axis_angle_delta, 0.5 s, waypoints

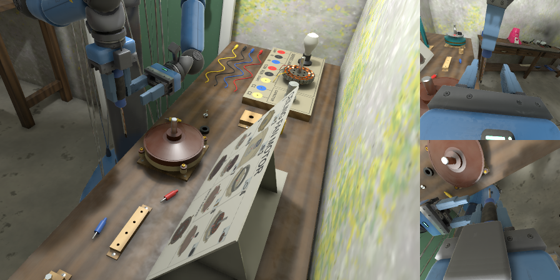R 357 -74 998, 2 2 -100, 46 -89 0, 30. L 317 -26 960, 49 -87 -6, -87 -50 1, 50. Base. Camera 997 -141 1395, -68 34 -65, 39 92 8

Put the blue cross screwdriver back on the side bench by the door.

right position: -0.7 -0.5 -0.9; rotation: -0.27 0.53 0.80 2.6; gripper: 0.0
left position: 0.1 0.0 -0.1; rotation: -0.16 0.99 0.05 0.1
base: 0.0 0.0 0.0
